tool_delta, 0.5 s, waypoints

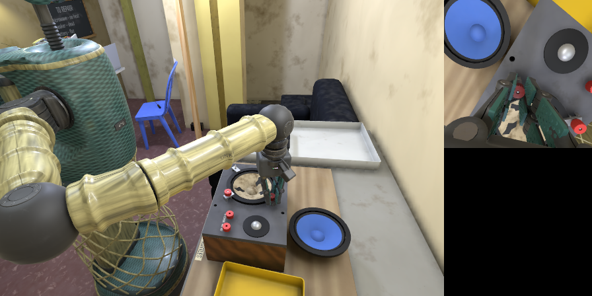R 101 517 519, 0 100 0, -100 0 -6, 16. Base. Camera 1551, -5 56 83, 100 8 0

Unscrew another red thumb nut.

R500501499500500383484
